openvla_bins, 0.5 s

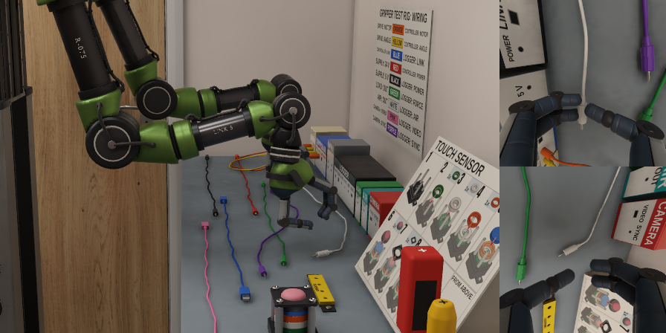R 139 114 1465, 52 82 26, 80 -57 19, 20, tips 0 -19 129, 12 18 131, -12 18 130. L 122 18 1998, 41 85 32, -91 41 7, 4, tips 0 11 126, 12 -10 130, -12 -11 130. Base. Camera 527, 1 -97 -23

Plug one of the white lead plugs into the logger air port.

128 124 127 170 204 147 40 128 128 128 128 128 128 128 128 128 128 128 128 128 128 128 0 128 128 128 128 128 128 128 128 128 128 128 128
